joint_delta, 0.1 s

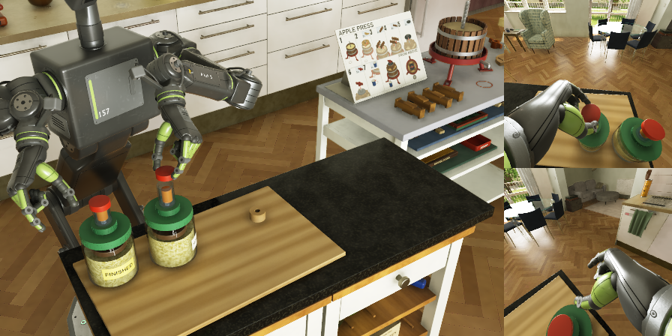R joints 142 78 -123 130 -123 91 -44, 459 -381 233, 62 17 -77, 26 -97 0, 46, tips 15 5 124, 15 88 125, 7 43 74, -10 40 66, -22 39 60. L joints 84 3 -60 95 45 -89 99, 505 -148 240, 8 -58 -81, -99 -14 0, 24, tips 15 -20 124, 16 -71 125, 6 -45 62, -10 -42 56, -22 -42 51. Torso joints 432. Base. Camera 1318 -705 888, -59 59 -56, 71 70 -2

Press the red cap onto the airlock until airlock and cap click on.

R501499501500502501500499t500500500i500500500m500500500r500500500l500500500 L496492491492490510506485t502479495i502520495m500500500r500500500l501500500 T499 B500500500
